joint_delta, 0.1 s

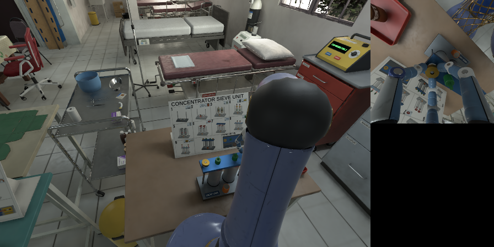R joints 9 12 -27 117 7 53 -138, 374 -208 196, -1 0 -100, -15 99 0, 25, tips 0 -21 146, 18 10 146, -18 11 146. Torso joints 581. Base. Camera 21 132 760, 71 -16 -69, -23 -97 0

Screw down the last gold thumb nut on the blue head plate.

R474502470500511502739485t500507497i492496496m508495496 B500500500
